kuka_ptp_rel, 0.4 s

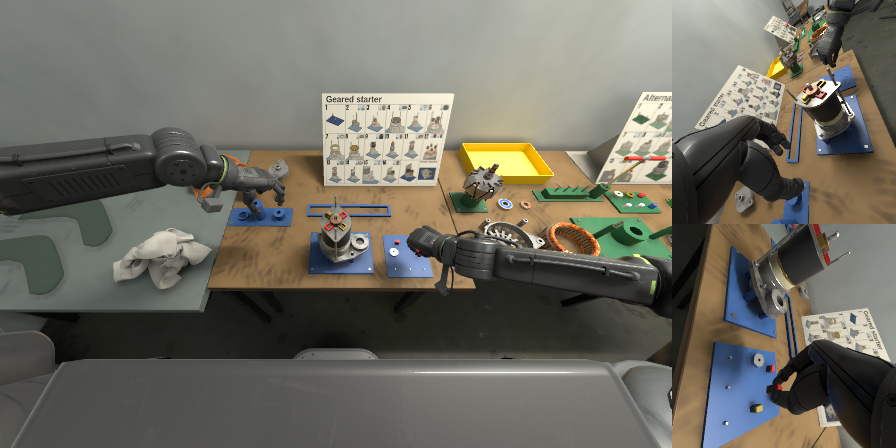R joints 64 73 -103 134 16 -47 38, 402 -220 83, 25 -24 -94, 70 72 0, 0, tips 12 29 104, 18 45 106, 5 37 56, -8 34 51, -18 33 46. L joints 105 64 -114 123 87 -40 5, 449 158 216, 0 0 -100, -57 82 0, 39, tips 13 -14 104, 20 -65 105, 5 -66 105, -8 -34 56, -18 -33 50. Torso joints 746. Base. Head 0 56. Camera 123 -1 624, 56 0 -83, 0 -100 0

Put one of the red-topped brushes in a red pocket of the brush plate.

R: PTP_REL {A1 7.18, A2 -12.67, A3 4.32, A4 2.92, A5 9.88, A6 -15.40, A7 3.36}
R: GRIP(0.5)
R: SET_thumb({thumb_x 1.0, thumb_y -0.2, thumb_z -0.7})
R: SET_middle({middle_x 0.0, middle_y 0.1, middle_z -2.3})
R: SET_ring({ring_x 0.1, ring_y -0.2, ring_z -2.3})
R: SET_little({little_x -0.7, little_y 0.0, little_z -1.4})
L: PTP_REL {A1 -0.09, A2 0.04, A3 -0.08, A4 0.11, A5 -0.28, A6 0.11, A7 0.16}
L: GRIP(38.7)
SET_torso({t1 1.1})
